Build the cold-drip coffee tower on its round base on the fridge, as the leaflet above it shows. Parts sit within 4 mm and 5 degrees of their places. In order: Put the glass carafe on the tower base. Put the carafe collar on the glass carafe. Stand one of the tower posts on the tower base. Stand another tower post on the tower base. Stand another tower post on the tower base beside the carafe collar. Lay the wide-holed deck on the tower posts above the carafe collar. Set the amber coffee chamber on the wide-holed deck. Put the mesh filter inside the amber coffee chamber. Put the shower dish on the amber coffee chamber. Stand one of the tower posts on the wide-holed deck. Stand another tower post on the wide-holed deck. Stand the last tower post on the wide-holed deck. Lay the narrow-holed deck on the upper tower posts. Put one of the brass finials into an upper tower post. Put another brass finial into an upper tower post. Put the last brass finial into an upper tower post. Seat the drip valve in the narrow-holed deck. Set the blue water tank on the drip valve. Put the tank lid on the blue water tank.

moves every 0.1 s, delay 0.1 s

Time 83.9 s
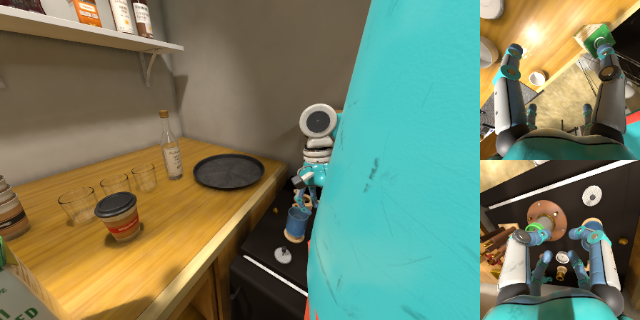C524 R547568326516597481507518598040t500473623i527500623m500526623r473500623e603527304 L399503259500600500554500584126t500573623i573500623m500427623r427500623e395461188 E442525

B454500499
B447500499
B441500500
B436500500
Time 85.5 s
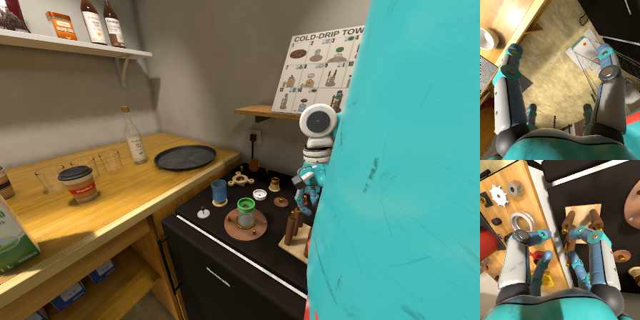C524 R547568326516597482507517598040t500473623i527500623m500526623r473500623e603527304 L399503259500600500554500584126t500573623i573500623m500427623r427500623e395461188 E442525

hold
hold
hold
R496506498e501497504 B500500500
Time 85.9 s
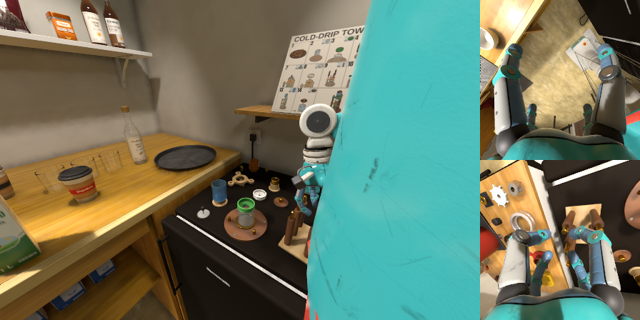C524 R547568326516597482507517598040t500473623i527500623m500526623r473500623e603527304 L399503259500600500554500584126t500573623i573500623m500427623r427500623e395461188 E442525

R495513495e502493508
R497518495e503491509
R499521498501500500500e503492508
R500522500e502492508
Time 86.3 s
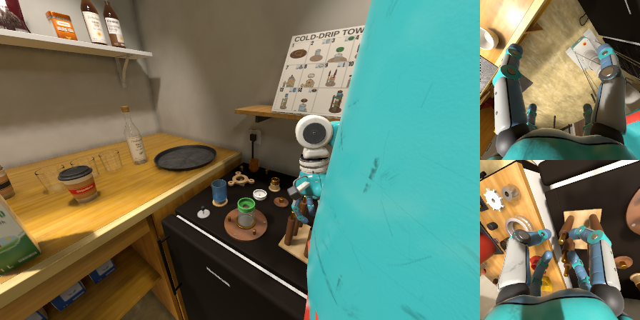C524 R545575325516597482507517598040t500473623i527500623m500526623r473500623e604525307 L399503259500600500554500584126t500573623i573500623m500427623r427500623e395461188 E442525

R500521500500500500500e501493508
R501518500e500497504
R501513499
R500506499
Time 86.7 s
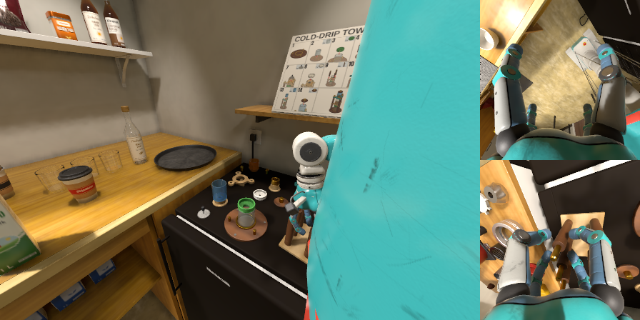C524 R545584325516597482507517598040t500473623i527500623m500526623r473500623e604522310 L399503259500600500554500584126t500573623i573500623m500427623r427500623e395461188 E442525

hold
hold
hold
Rt500505500i495500500m500495500r505500500
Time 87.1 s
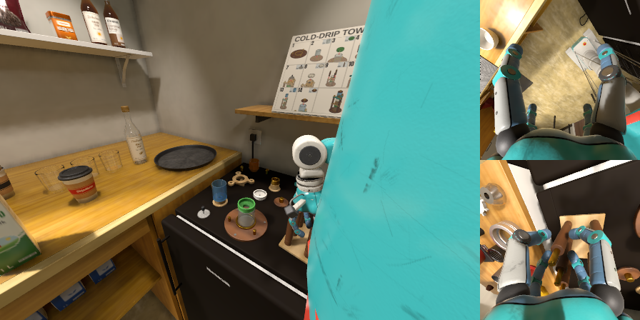C524 R545585325516597482507517598040t500473623i527500623m500526623r473500623e604523310 L399503259500600500554500584126t500573623i573500623m500427623r427500623e395461188 E442525

hold
Ri495500500m500495500r505500500
R501499500t500505500i495500500m500495500r505500500
Ri495500500m500495500r505500500
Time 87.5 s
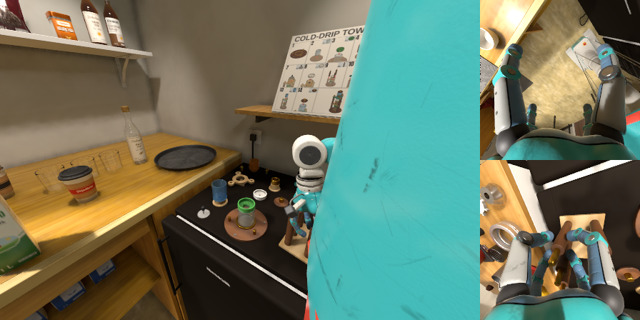C524 R545585325516597482507517598030t500478623i522500623m500522623r478500623e604523310 L399503259500600500554500584126t500573623i573500623m500427623r427500623e395461188 E442525

Rt500505500i495500500m500495500r505500500
Rt500505500i494500500m500495500r505500500
Rt500505500i494500500m500495500r505500500
Rt500505500i494500500m500494500r505500500
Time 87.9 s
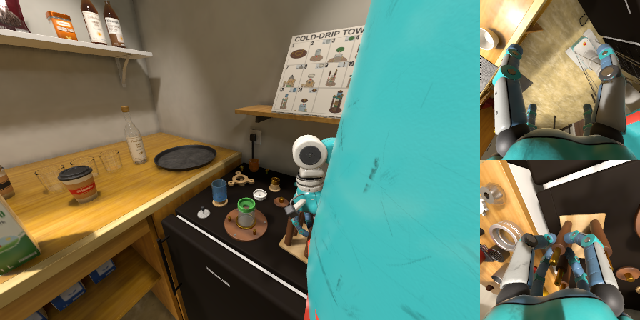C524 R545585325516597482507517598020t500484623i517500624m500517624r483500623e604523310 L399503259500600500554500584126t500573623i573500623m500427623r427500623e395461188 E442525

Rt500502499i497500498m500497498r503500498
Rt500505497i492500496m500492496r508500496
Rt500507496i489500494m500489494r512500494
Rr511500495
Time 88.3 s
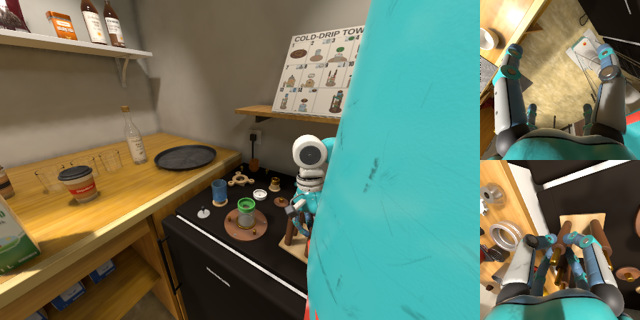C524 R545585325516597482507517598018t500485623i515500623m500516623r484500623e604523310 L399503259500600500554500584126t500573623i573500623m500427623r427500623e395461188 E442525

Ri490500495
Rr510500495
hold
hold
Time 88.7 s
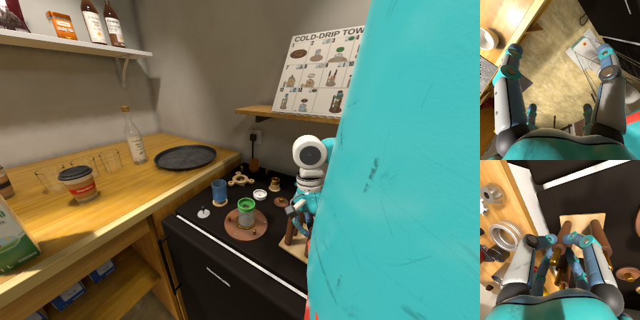C524 R545585325516597482507517598017t500485623i515500623m500515623r485500623e604523310 L399503259500600500554500584126t500573623i573500623m500427623r427500623e395461188 E442525

R500491499
R499482499
R492477499500502500500e499489517
R484475499500504500500e493485529
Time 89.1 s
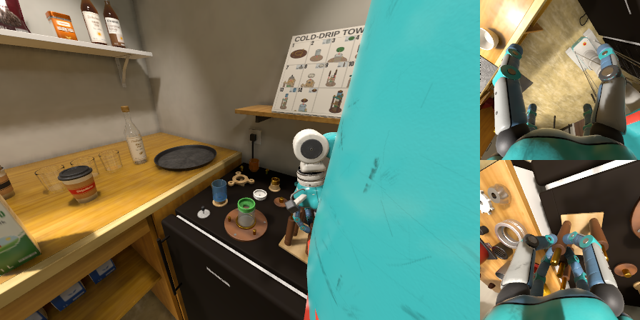C524 R545580324516597482507517598017t500485623i515500623m500515623r485500623e604522310 L399503259500600500554500584126t500573623i573500623m500427623r427500623e395461188 E442525

R475478501500505500500e485488534
R470483505500506500500e478491536
R466490512500507500500e472493537
R464497520500508500500e467502529
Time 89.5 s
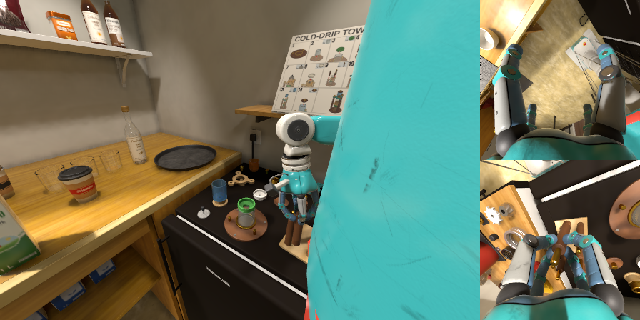C524 R533572326515597481515517597017t500485623i515500623m500515623r485500623e599516324 L399503259500600500554500584126t500573623i573500623m500427623r427500623e395461188 E442525

R463502527499509500500e465504525
R464504529499509501500e466502523
R469503528500507501500
R475503523501506500500
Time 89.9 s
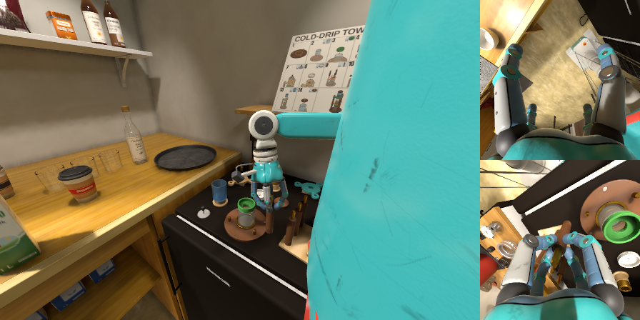C524 R517573337512597479528518595017t500485623i515500623m500515623r485500623e584517337 L399503259500600500554500584126t500573623i573500623m500427623r427500623e395461188 E442525

R482502517501504500500
R488501511
R494500506
hold
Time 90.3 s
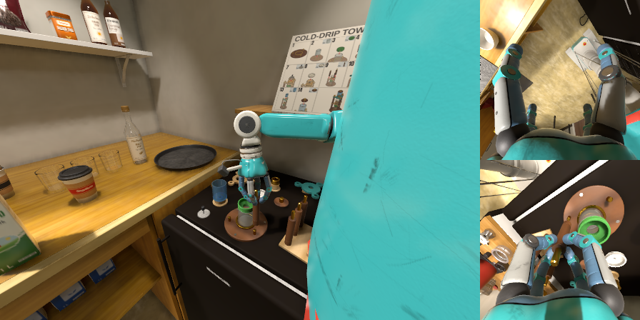C524 R509575344511597479532517593017t500485623i515500623m500515623r485500623e574519340 L399503259500600500554500584126t500573623i573500623m500427623r427500623e395461188 E442525

hold
hold
R502499495502500502500
R502500491504500503500
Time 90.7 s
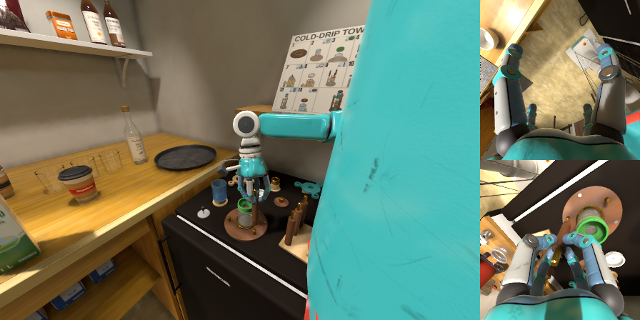C524 R509575344511597479532516593017t500485623i515500623m500515623r485500623e574519340 L399503259500600500554500584126t500573623i573500623m500427623r427500623e395461188 E442525

R502500493
hold
hold
hold
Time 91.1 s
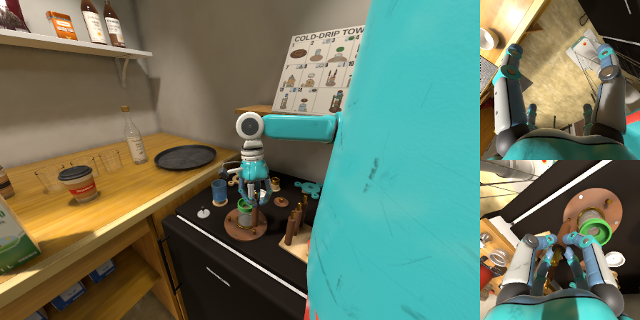C524 R510575342509598482531514594017t500485623i515500623m500515623r485500623e576520339 L399503259500600500554500584126t500573623i573500623m500427623r427500623e395461188 E442525

R501503500
R501508500
R501510500
R500509500
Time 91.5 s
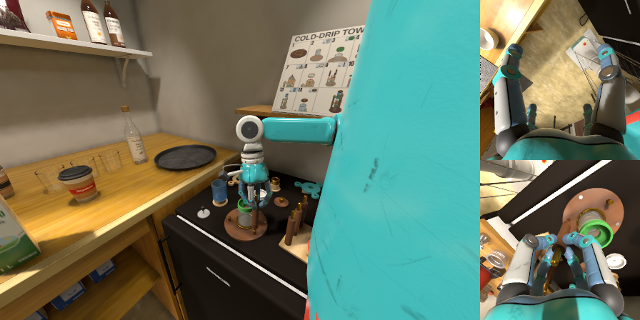C524 R510578342509598482531514594017t500485623i515500623m500515623r485500623e576520338 L399503259500600500554500584126t500573623i573500623m500427623r427500623e395461188 E442525

R500507499
R500504499500500501500
R501505500
R501506500
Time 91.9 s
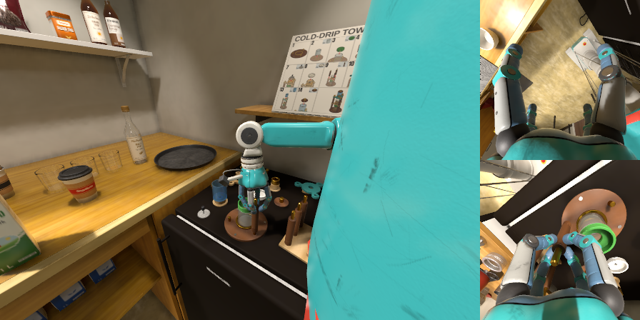C524 R510581342508598482531515594017t500485623i515500623m500515623r485500623e576522337 L399503259500600500554500584126t500573623i573500623m500427623r427500623e395461188 E442525

R501506499
R501505499
R500504500
R500503500
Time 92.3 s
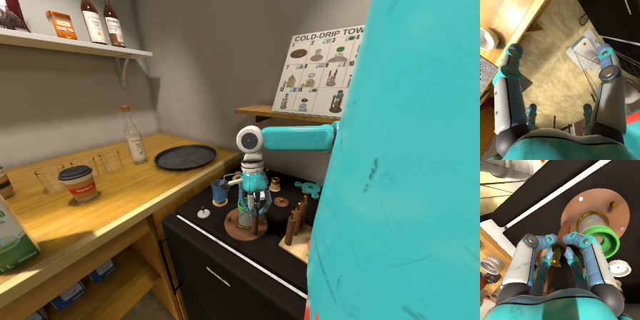C524 R510584342508598482531515594017t500485623i515500623m500515623r485500623e576523337 L399503259500600500554500584126t500573623i573500623m500427623r427500623e395461188 E442525

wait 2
Rt500505498i493500497m500492497r507500497
Rt500502499i497500499m500497499r502500499
Rt500499500i501500500m500501500r499500500
Rt500498500i502500500m500502500r498500500
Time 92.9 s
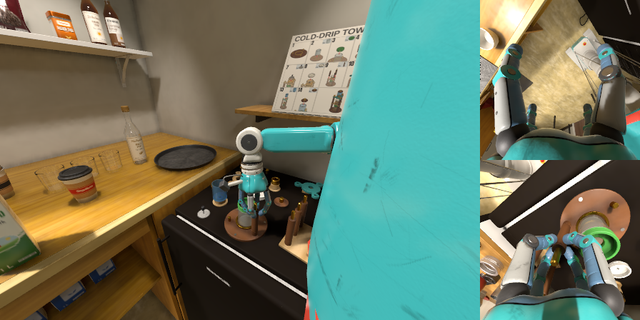C524 R510585342508598482531515594017t500485623i515500623m500516623r484500623e575523336 L399503259500600500554500584126t500573623i573500623m500427623r427500623e395461188 E442525

Rt500497500i503500500m500503500r497500500
Rt500496500i504500500m500504500r496500500
Rt500495500i506500500m500505500r495500500
hold
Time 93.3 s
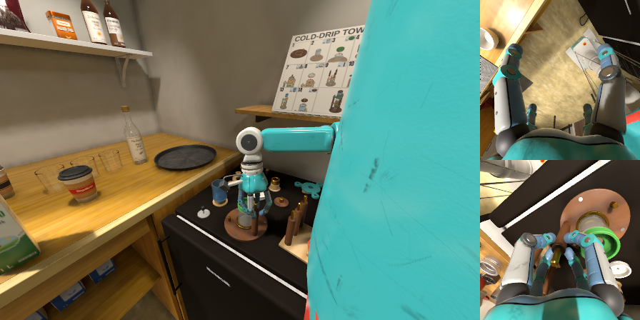C524 R510585342508598482531515594024t500482623i518500623m500519624r481500623e575523336 L399503259500600500554500584126t500573623i573500623m500427623r427500623e395461188 E442525

Rr498500500
hold
hold
hold
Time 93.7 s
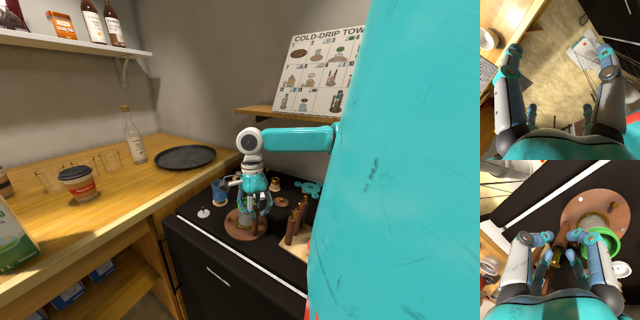C524 R510585342508598482531515594031t500478623i522500623m500522624r478500623e575523336 L399503259500600500554500584126t500573623i573500623m500427623r427500623e395461188 E442525

R501491499t500495500i504500500m500504500r495500500
R501482499
R501475500r496500500
R501472500t500499500
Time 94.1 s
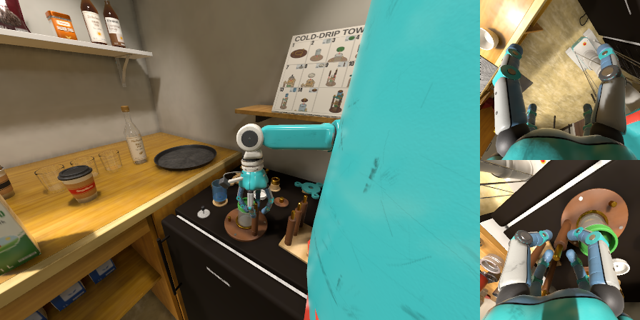C524 R510581342508598482531515594037t500474623i525500623m500525624r475500623e576522337 L399503259500600500554500584126t500573623i573500623m500427623r427500623e395461188 E442525

R504475498
R508481496501499501500
R517488494503495502500
R526493492505492503500
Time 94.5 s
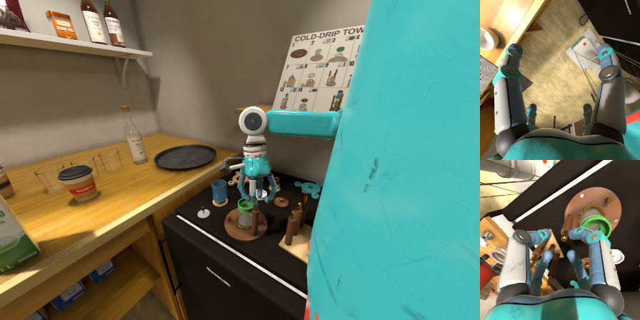C524 R511571342508598483531514594040t500473623i526500624m500526624r473500623e579518339 L399503259500600500554500584126t500573623i573500623m500427623r427500623e395461188 E442525

R534496489507490505500
R538498487508489505500
R535498488507489504500
R529498490506491503500
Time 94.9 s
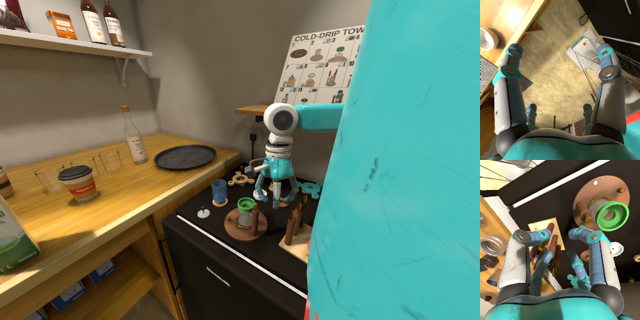C524 R525570338503600493516506599040t500473623i526500624m500526624r473500623e595509334 L399503259500600500554500584126t500573623i573500623m500427623r427500623e395461188 E442525

R522499493504494502500
R515499495502497501500
R508499498
hold
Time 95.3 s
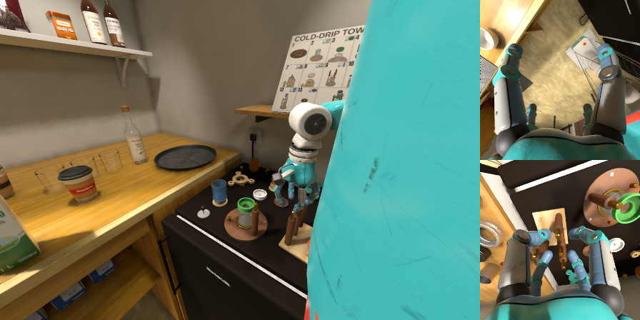C524 R535569334500600500506500600040t500473623i526500624m500526624r473500623e606501327 L399503259500600500554500584126t500573623i573500623m500427623r427500623e395461188 E442525

hold
hold
R499506498
R498513497
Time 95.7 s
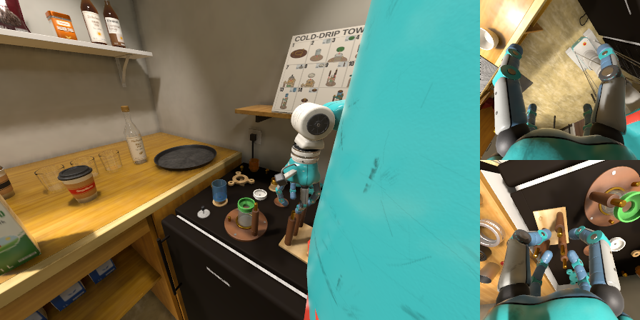C524 R535569334500600500506500600040t500473623i526500624m500526624r473500623e606501327 L399503259500600500554500584126t500573623i573500623m500427623r427500623e395461188 E442525

R498517498
R499519499
R500519499
R501518500
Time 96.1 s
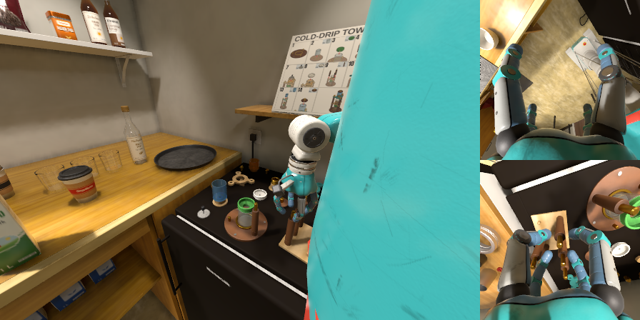C524 R534577334500600500506500600040t500473623i526500624m500526624r473500623e604506326 L399503259500600500554500584126t500573623i573500623m500427623r427500623e395461188 E442525

R501514500
R501510499
R500505499
R500501500
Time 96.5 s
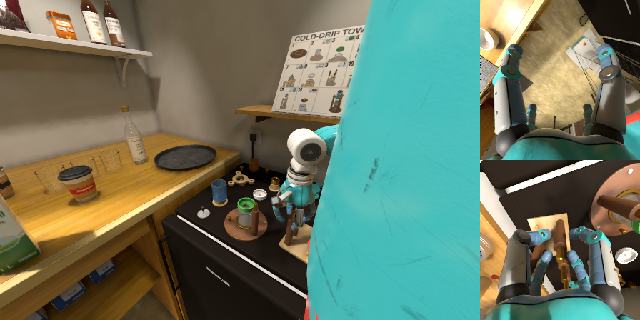C524 R535584334500600500506500600040t500473623i526500624m500526624r473500623e603510324 L399503259500600500554500584126t500573623i573500623m500427623r427500623e395461188 E442525

hold
hold
Rt500504500i495500500m500495500r504500500
Rt500505500i494500500m500494500r505500500
Rt500505500i494500500m500494500r505500500
